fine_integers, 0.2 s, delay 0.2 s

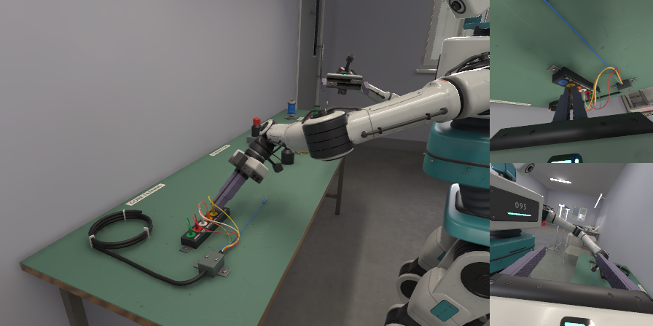R 411 -84 324, -34 94 -7, 94 34 7, 128. L 596 398 49, 33 63 -70, -89 46 0, 7. Base. Camera 97 982 467, 53 -77 -36, -83 -56 -2
41096,-8446,32422,-9478,-14534,-9780,12800,59621,39796,4875,-12579,20582,5246,667,0,0,0

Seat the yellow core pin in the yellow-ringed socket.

41197,-8378,32377,-9489,-14529,-9766,12800,59420,39825,3416,-12681,20833,5224,0,-21,-2,0
